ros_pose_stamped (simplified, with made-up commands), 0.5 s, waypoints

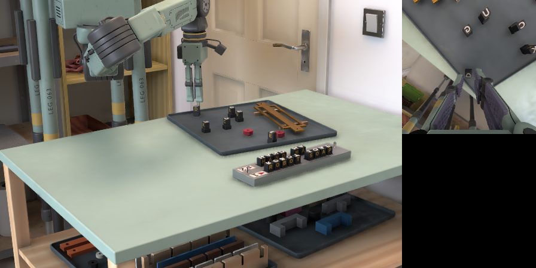R 347 225 68, 0 0 -100, 80 -60 0, 23. Base. Camera 2009 -460 534, -88 37 -31, 39 92 -2
pose: {position: {x: 0.3468, y: 0.2249, z: 0.0684}, orientation: {x: 0.894, y: 0.448, z: 0.002, w: 0.000}}
gripper: {position: 0.0232}
base: {forward: 0.0000, left: 0.0000, turn_left: 0.000}

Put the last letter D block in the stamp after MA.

pose: {position: {x: 0.3459, y: 0.2259, z: 0.0429}, orientation: {x: 0.898, y: 0.439, z: 0.000, w: 0.000}}
base: {forward: -0.0001, left: 0.0001, turn_left: 0.000}
